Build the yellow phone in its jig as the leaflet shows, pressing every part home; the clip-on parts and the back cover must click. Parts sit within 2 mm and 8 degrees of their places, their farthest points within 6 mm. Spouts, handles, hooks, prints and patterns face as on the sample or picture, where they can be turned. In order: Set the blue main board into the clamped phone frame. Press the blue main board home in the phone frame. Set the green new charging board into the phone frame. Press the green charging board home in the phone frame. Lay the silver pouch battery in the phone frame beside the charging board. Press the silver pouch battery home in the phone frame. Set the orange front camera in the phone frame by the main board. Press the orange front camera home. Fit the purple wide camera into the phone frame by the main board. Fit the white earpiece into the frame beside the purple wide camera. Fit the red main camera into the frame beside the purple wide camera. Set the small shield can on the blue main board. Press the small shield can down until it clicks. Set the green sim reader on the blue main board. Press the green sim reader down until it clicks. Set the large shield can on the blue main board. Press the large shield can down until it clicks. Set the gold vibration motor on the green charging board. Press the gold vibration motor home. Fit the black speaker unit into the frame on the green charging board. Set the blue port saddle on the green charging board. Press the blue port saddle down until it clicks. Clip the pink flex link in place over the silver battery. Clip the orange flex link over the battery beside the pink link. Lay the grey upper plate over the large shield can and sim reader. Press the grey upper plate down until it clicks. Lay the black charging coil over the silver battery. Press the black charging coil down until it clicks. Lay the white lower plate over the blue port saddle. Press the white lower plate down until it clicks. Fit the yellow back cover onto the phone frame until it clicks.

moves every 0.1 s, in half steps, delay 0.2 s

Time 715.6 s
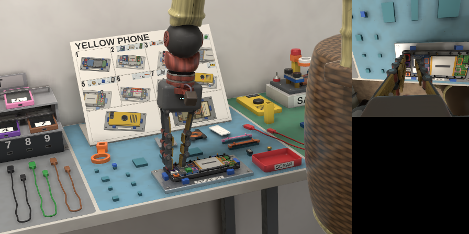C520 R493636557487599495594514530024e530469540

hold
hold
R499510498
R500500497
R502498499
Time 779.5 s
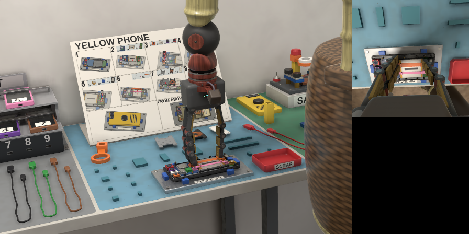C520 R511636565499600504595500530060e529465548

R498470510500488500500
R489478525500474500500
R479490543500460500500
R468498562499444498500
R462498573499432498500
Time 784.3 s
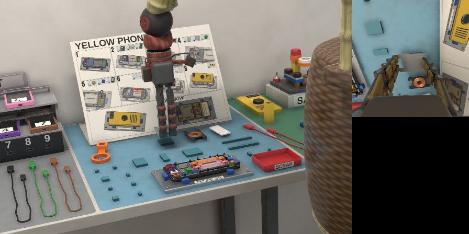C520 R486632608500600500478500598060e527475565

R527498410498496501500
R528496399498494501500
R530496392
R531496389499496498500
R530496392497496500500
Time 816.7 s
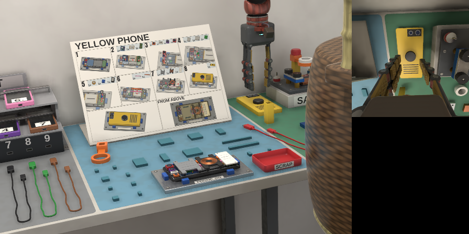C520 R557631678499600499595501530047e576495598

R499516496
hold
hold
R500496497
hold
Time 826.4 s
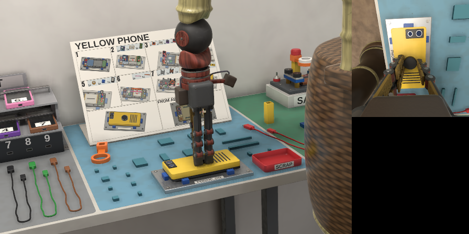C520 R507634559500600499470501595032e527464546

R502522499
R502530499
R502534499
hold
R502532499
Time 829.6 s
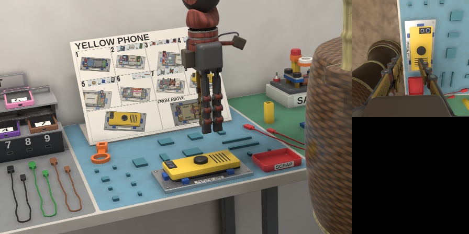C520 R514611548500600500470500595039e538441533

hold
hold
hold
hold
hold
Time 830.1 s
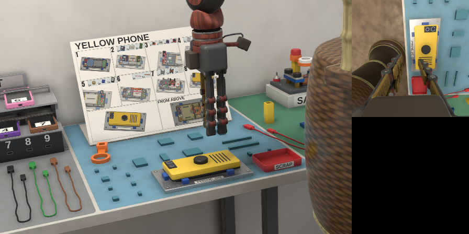C520 R515611546500600499470501595039e538441532

R503498497
hold
hold
hold
hold
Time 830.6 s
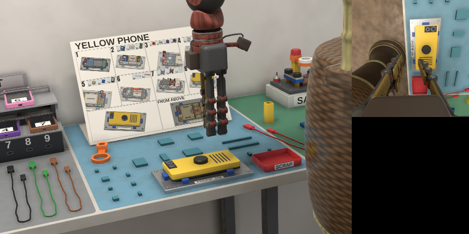C520 R515611546500600499470501595039e538441532

hold
hold
hold
hold
hold
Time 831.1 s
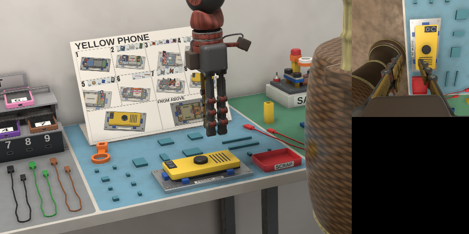C520 R515611546500600499470501595039e538441532

done
